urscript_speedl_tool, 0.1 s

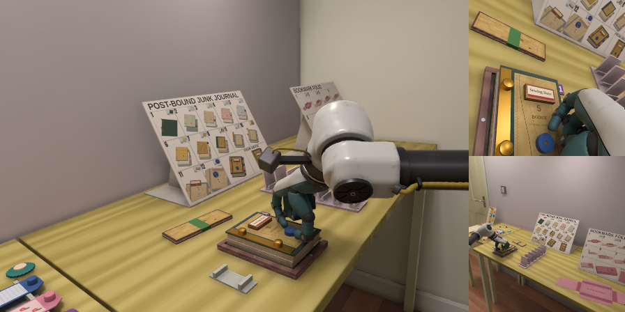R 88 281 516, 0 100 0, -37 0 93, 19, tips 17 23 107, 17 69 108, 7 44 70, -10 41 61, -21 40 55. Base. Camera 1092, -1 25 97, 100 5 0

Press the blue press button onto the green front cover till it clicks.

speedl(in_tool([0.000, 0.000, 0.000, 0.00, 0.00, 0.00]), a=5)
rq_move(202)
set_thumb([0.000, 0.000, 0.000])
set_index([0.000, 0.000, 0.000])
set_middle([0.000, 0.000, 0.000])
set_ring([0.000, -0.005, 0.011])
set_little([-0.001, 0.000, 0.010])
set_base([0.000, 0.000, 0.00])
